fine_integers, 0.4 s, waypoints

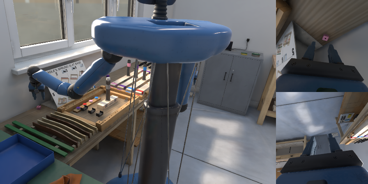R 386 -474 202, 44 -38 -81, 65 76 0, 44. L 489 649 96, 30 0 -95, 8 100 2, 44. Base. Camera -970 415 790, 86 -29 -41, -29 -96 7
38631,-47362,20154,8836,23877,-2823,4364,48855,64855,9620,1253,28356,149,4424,0,0,0

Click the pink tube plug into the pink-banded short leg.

38643,-47361,20175,8837,23877,-2829,4364,50262,66685,4195,2668,28329,-379,4424,-1,-2,1
